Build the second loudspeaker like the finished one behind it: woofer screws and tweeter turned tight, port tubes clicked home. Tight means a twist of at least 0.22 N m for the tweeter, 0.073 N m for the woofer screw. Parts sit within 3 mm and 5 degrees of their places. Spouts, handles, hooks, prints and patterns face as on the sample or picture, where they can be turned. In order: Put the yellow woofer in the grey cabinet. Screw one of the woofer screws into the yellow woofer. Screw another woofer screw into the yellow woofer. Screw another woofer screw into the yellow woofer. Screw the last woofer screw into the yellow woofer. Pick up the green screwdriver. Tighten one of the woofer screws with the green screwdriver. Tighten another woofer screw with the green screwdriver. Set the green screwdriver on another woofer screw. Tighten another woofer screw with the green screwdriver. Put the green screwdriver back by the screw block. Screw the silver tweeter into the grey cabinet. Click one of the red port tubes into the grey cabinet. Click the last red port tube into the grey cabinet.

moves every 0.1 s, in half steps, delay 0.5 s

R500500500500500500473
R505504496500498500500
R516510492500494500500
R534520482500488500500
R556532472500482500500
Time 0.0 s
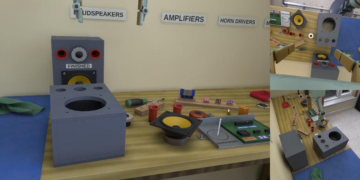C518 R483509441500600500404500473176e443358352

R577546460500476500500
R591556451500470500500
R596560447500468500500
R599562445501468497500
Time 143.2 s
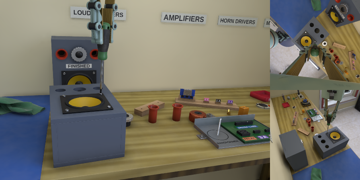C518 R480514414500600500554500584031e440349337

R497514499501574502500
R498514501501560502500
R498514501500544500500
R498512501502526499500
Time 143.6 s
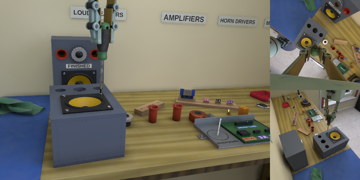C518 R480514414500600500572500570031e440349337

R500512500
hold
hold
R500506500
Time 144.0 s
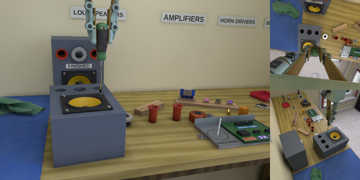C518 R479515413500600500597500526031e440349337

R500500500
R500494500
R500488500500496500500
R499488503500480500500
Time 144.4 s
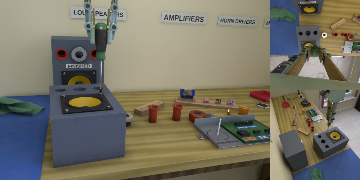C518 R479515413500600500599500515031e440349337

R499494504500462500500
R500500506500442500500
R500500506500426500500
R498500507500420500500
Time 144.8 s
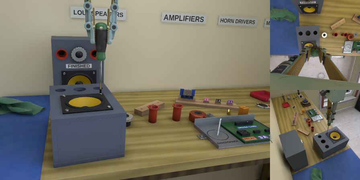C518 R479514413500600500599500515031e440349337

R498500507500420500500
R498500507500420500500
R498500505500420500500
R498500505500418500500
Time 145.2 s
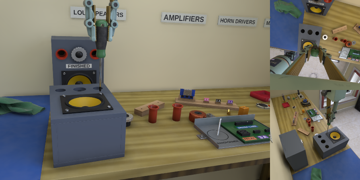C518 R479513414500600500591500541031e439349336

R499500503500418500500
R500498500500420500500
R500500500500420500500
R500500500500420500500
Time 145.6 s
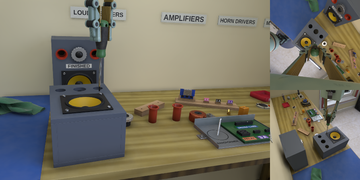C518 R479513415500600500552500585031e439349337

R500500500500418500500
R500498500500418500500
R500500500500418500500
R500500500500420500500
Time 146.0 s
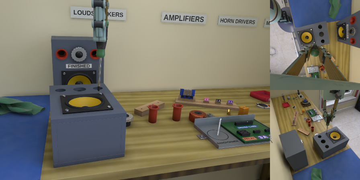C518 R478513416500600500494500600031e439349338

R500500500500420500500
R500498500500418500500
R500500500500418500500
R500500500500418500500
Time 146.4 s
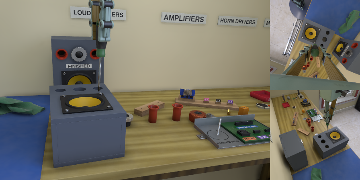C518 R478513416500600500438500578031e439349337

R500500500500420500500
R500500500500424500500
R500498500500438500500
R500502500500456500500
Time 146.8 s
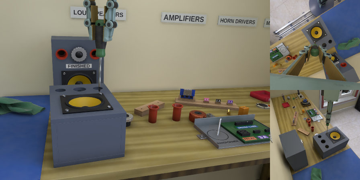C518 R478513416500600500404500529031e439349337

R499508498500478500500
R500514500500500500500
R502516499500520500500
R503516501502540499500
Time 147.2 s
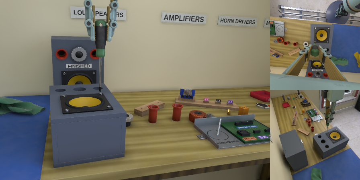C518 R478513416500600500405500470031e440349338

R503516501502560499500
R503516501502574499500
R504514501500578500500
R504514499500580500500
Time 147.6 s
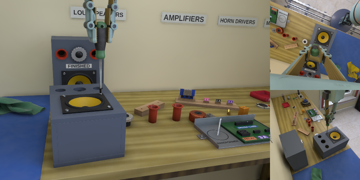C518 R478514416500600500412500453031e440350339

R504514499500580500500
R504514499500580500500
R503514497500580500500
R503514497500576500500
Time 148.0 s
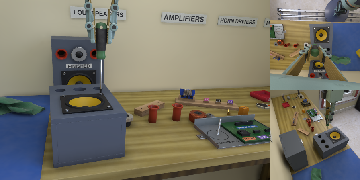C518 R479515416500600500400500491031e440350339

R501514497500562500500
R501514497500544500500
R500514500500524500500
hold
